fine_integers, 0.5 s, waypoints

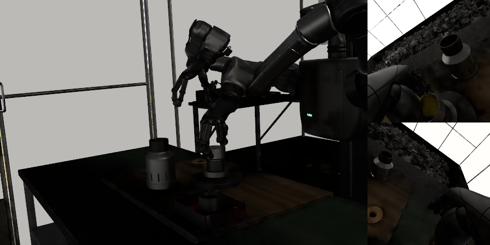R 559 -131 206, 0 0 -100, 100 0 0, 104, tips 9 -10 133, 25 112 135, 7 113 135, -11 113 131. L 634 178 100, 0 0 -100, -86 -51 0, 48, tips 13 -18 134, 26 -82 135, 7 -83 135, -11 -46 60. Camera 1082 1142 351, -35 -92 -16, -93 36 -6
55873,-13094,20579,-22205,-22217,36,10370,876,-995,13308,2489,11224,13492,652,11267,13535,-1138,11307,13135,63390,17818,10007,27300,-15524,-24,4840,1325,-1793,13367,2596,-8229,13516,686,-8278,13532,-1111,-4625,6008

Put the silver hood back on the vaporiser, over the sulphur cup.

55864,-13065,20600,-22210,-22223,25,10370,877,-993,13308,2491,11222,13493,655,11266,13535,-1140,11305,13136,66319,16752,15452,27173,-15728,-26,7021,1140,-631,13379,2599,-9530,13517,689,-9584,13536,-1109,-4547,6695
